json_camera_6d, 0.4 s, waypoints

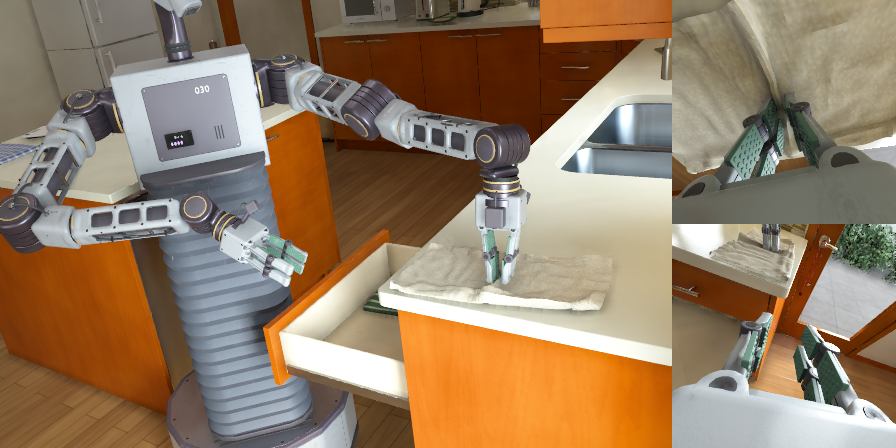R -92 85 1359, 84 47 -27, -48 41 -77, 41. L 303 85 1238, 6 96 27, 88 8 -46, 14. Camera 1546, -14 -91 -39
{"right": {"position": [-0.092, 0.085, 1.359], "rotation": [0.254, -0.779, -0.573, -0.477, 0.415, -0.775], "gripper": 0.041}, "left": {"position": [0.303, 0.085, 1.238], "rotation": [0.463, -0.265, 0.846, 0.884, 0.076, -0.461], "gripper": 0.014}}

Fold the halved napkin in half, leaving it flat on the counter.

{"right": {"position": [-0.093, 0.085, 1.359], "rotation": [0.253, -0.779, -0.573, -0.477, 0.415, -0.775], "gripper": 0.041}, "left": {"position": [0.301, 0.089, 1.238], "rotation": [0.464, -0.265, 0.845, 0.884, 0.075, -0.462], "gripper": 0.014}}
